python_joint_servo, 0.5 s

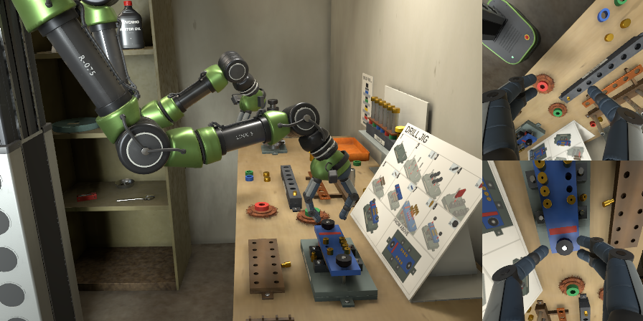R joints -17 19 80 -16 -61 -157, 631 -85 105, 0 -3 -100, -100 6 0, 43, tips 0 -31 146, 12 30 147, -12 30 146. L joints 5 -1 122 -21 -86 -151, 481 298 201, 0 0 -100, 77 64 0, 78, tips 0 48 146, 12 -47 147, -12 -47 147. Torso joints 766. Base. Camera 410 -1038 531, 2 96 -29, 100 -3 -4
right.servo_j([-0.293, 0.328, 1.391, -0.279, -1.073, -2.743])
right.gripper.move(0.043)
right.move_thumb(0.000, -0.031, 0.146)
right.move_index(0.012, 0.030, 0.147)
right.move_middle(-0.012, 0.030, 0.146)
left.servo_j([0.091, -0.017, 2.123, -0.372, -1.501, -2.627])
left.gripper.move(0.078)
left.move_thumb(0.000, 0.048, 0.146)
left.move_index(0.012, -0.047, 0.147)
left.move_middle(-0.012, -0.047, 0.147)
torso.move(0.766)
base.move(0.000, 0.000, 0.000)

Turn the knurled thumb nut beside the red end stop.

right.servo_j([-0.293, 0.317, 1.343, -0.225, -0.987, -2.791])
right.move_thumb(0.000, -0.031, 0.145)
left.gripper.move(0.079)
